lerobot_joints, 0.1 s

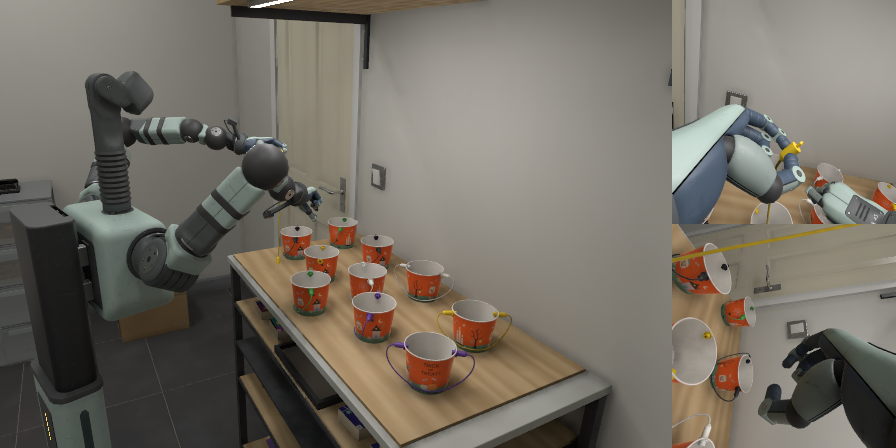R joints 150 33 45 118 32 18 -59, 564 -124 247, 57 -18 -80, 67 66 33, 14, tips 14 21 90, 14 58 92, 6 37 62, -9 33 55. L joints 146 39 61 108 19 4 25, 534 0 403, 17 -91 -38, -98 -13 -12, 2, tips 15 -28 90, 17 -47 92, 6 -38 53, -8 -36 47. Torso joints 705. Base. Camera -340 -1141 677, 66 68 -32, 73 -69 2
{"right_j1.pos": 150.3, "right_j2.pos": 33.0, "right_j3.pos": 44.7, "right_j4.pos": 117.8, "right_j5.pos": 32.3, "right_j6.pos": 18.2, "right_j7.pos": -59.3, "right_grip.pos": 17, "right_thumb_x.pos": 14.3, "right_thumb_y.pos": 20.7, "right_thumb_z.pos": 90.4, "right_index_x.pos": 14.1, "right_index_y.pos": 58.0, "right_index_z.pos": 91.8, "right_middle_x.pos": 5.7, "right_middle_y.pos": 36.6, "right_middle_z.pos": 61.9, "right_ring_x.pos": -8.6, "right_ring_y.pos": 33.5, "right_ring_z.pos": 55.2, "left_j1.pos": 145.9, "left_j2.pos": 38.6, "left_j3.pos": 61.2, "left_j4.pos": 108.0, "left_j5.pos": 19.1, "left_j6.pos": 3.5, "left_j7.pos": 25.3, "left_grip.pos": 2, "left_thumb_x.pos": 15.0, "left_thumb_y.pos": -28.0, "left_thumb_z.pos": 89.9, "left_index_x.pos": 16.5, "left_index_y.pos": -46.5, "left_index_z.pos": 91.5, "left_middle_x.pos": 5.7, "left_middle_y.pos": -37.6, "left_middle_z.pos": 53.2, "left_ring_x.pos": -8.2, "left_ring_y.pos": -35.7, "left_ring_z.pos": 46.8, "t1.pos": 705.1, "forward.pos": 0.0, "left.pos": 0.0, "turn_left.pos": 0.0}

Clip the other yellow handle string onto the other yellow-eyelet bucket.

{"right_j1.pos": 147.5, "right_j2.pos": 30.7, "right_j3.pos": 45.8, "right_j4.pos": 119.9, "right_j5.pos": 28.5, "right_j6.pos": 23.7, "right_j7.pos": -66.4, "right_grip.pos": 18, "right_thumb_x.pos": 13.9, "right_thumb_y.pos": 20.3, "right_thumb_z.pos": 90.8, "right_index_x.pos": 14.0, "right_index_y.pos": 57.9, "right_index_z.pos": 91.8, "right_middle_x.pos": 5.7, "right_middle_y.pos": 36.5, "right_middle_z.pos": 61.6, "right_ring_x.pos": -8.7, "right_ring_y.pos": 33.5, "right_ring_z.pos": 55.3, "left_j1.pos": 142.8, "left_j2.pos": 37.2, "left_j3.pos": 63.0, "left_j4.pos": 100.8, "left_j5.pos": 15.6, "left_j6.pos": 4.6, "left_j7.pos": 29.1, "left_grip.pos": 0, "left_thumb_x.pos": 15.7, "left_thumb_y.pos": -37.2, "left_thumb_z.pos": 84.8, "left_index_x.pos": 17.4, "left_index_y.pos": -37.6, "left_index_z.pos": 85.8, "left_middle_x.pos": 5.8, "left_middle_y.pos": -37.7, "left_middle_z.pos": 53.1, "left_ring_x.pos": -8.2, "left_ring_y.pos": -35.8, "left_ring_z.pos": 46.8, "t1.pos": 704.8, "forward.pos": 0.2, "left.pos": 0.2, "turn_left.pos": 0.0}
